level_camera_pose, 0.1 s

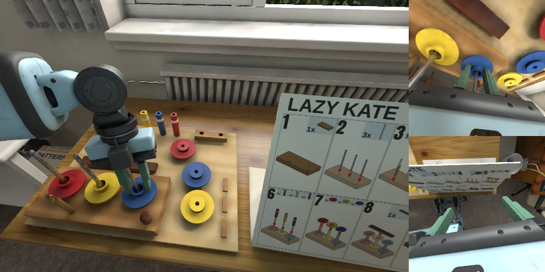R 409 68 99, 0 100 0, 100 0 5, 110. L -144 345 182, 8 94 -32, 97 0 23, 29. Base. Head -3 46. Camera 410, 0 72 69, 100 0 0
R602517275500600500600500505110 L464586296508594468597500523029 B500500500 E500500

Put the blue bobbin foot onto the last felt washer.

L464586296508594468597499523044
